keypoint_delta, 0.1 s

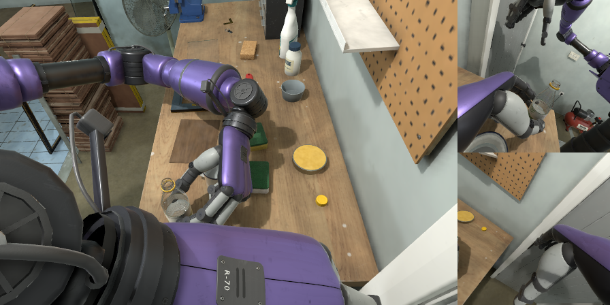R 14 423 78, 0 100 0, 100 0 -1, 168, tips 26 -18 216, 37 182 218, 7 183 219, -22 184 213, -49 181 180. L -163 633 336, -78 49 -37, -43 -1 90, 53, tips 27 -41 218, 41 -119 219, 10 -120 219, -17 -75 98, -39 -73 89. Camera 724, -6 78 63, 100 7 0

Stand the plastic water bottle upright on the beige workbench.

R500500500500501500500500499 L500507500508502485495502512t503467492i498516496m500516495r499500500l501500500
